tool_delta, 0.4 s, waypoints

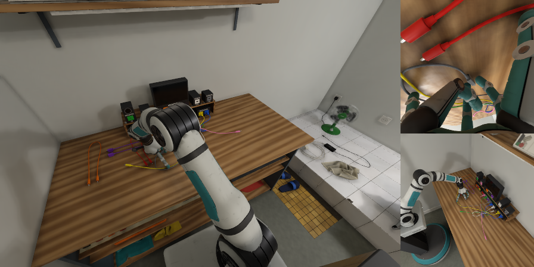R -236 720 607, 21 94 27, 60 -34 72, 37, tips 0 28 100, 112 -36 129, 15 21 147, -16 21 147, -112 -36 129. Base. Camera 735, 0 68 73, 100 0 0

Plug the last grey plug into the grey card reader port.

R503499502500493518501t500500499i499500500m500500500r500500500l500500499 B500500500
